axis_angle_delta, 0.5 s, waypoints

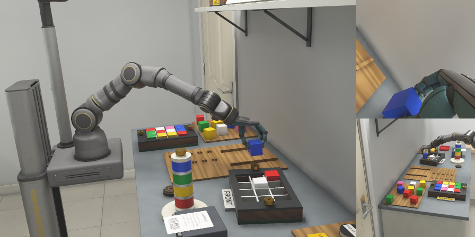R 642 -291 1035, 22 -25 -94, 97 -5 24, 37, tips 14 12 105, 17 61 105, 4 62 105. Base. Camera 221 -1433 1493, 13 95 -28, 99 -16 -7

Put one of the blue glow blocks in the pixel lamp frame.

position: -2.3 -9.6 -1.6; rotation: -0.04 -0.02 -1.00 7.7; gripper: 2.3; thumb: 0.0 1.5 -0.3; index: 0.0 -0.8 -0.2; middle: 0.0 -0.6 -0.2
base: 0.0 0.0 0.0
